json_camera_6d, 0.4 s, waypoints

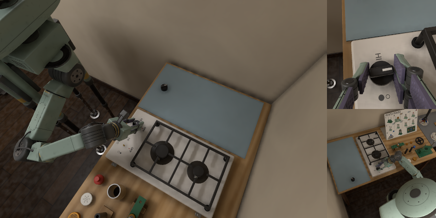R -128 65 824, 42 -11 90, 78 55 -30, 36. Base. Camera 835, -2 -45 -89
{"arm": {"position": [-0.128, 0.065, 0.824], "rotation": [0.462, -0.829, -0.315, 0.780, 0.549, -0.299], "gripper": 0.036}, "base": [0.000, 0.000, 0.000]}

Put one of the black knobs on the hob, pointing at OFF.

{"arm": {"position": [-0.127, 0.068, 0.830], "rotation": [0.463, -0.829, -0.314, 0.780, 0.550, -0.299], "gripper": 0.028}, "base": [0.000, 0.000, 0.000]}
